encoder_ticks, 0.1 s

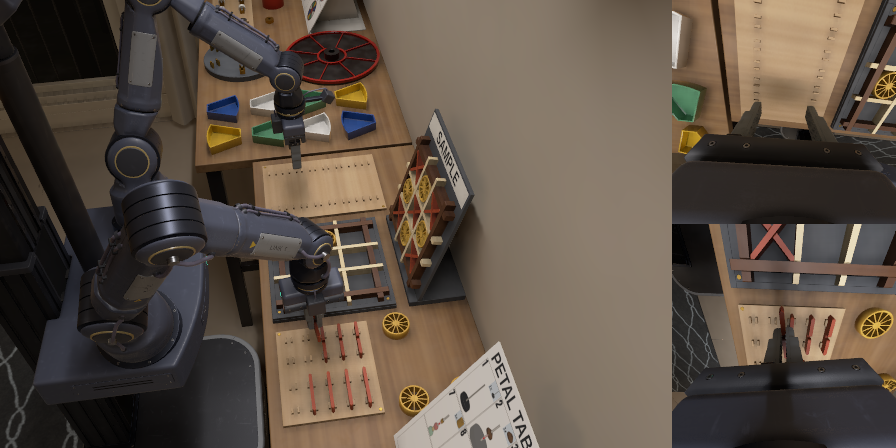R joints 3 27 13 117 -37 46 -60, 396 -176 63, 0 0 -100, 99 13 0, 5. L joints 4 16 0 112 -25 53 13, 401 274 112, 0 0 -100, 4 -100 0, 64. Torso joints 433. Base. Camera 372 -904 1073, 7 69 -72, 99 -13 -3
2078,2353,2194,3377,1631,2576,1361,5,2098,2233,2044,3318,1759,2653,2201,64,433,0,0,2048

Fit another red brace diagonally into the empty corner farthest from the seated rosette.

2055,2407,2222,3308,1625,2615,1300,0,2098,2233,2044,3318,1760,2653,2201,64,433,0,0,2048
